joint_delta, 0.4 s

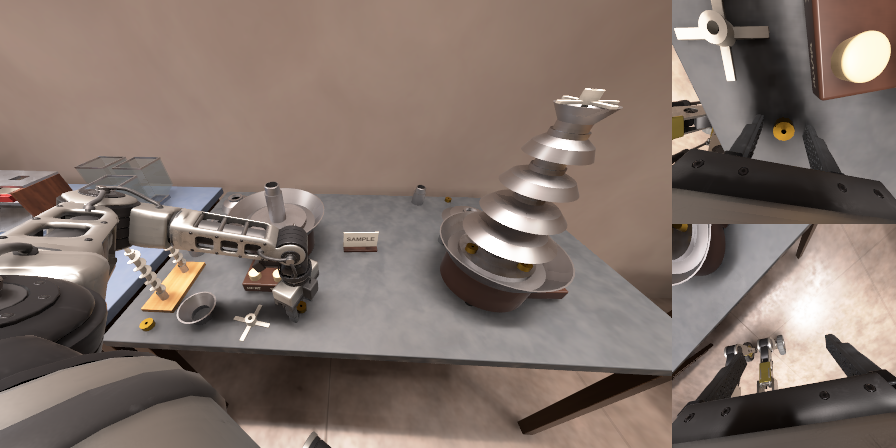R joints 128 66 -111 109 -71 98 -138, 388 -309 307, 0 0 -100, 0 -100 0, 110. L joints 56 68 -86 118 -114 73 148, 338 283 14, 0 0 -100, 100 8 0, 55. Torso joints 353. Base. Head 31 38. Camera 114 45 519, 67 41 -61, 52 -85 0

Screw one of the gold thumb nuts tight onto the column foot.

L499501501500500498497451 B500500500
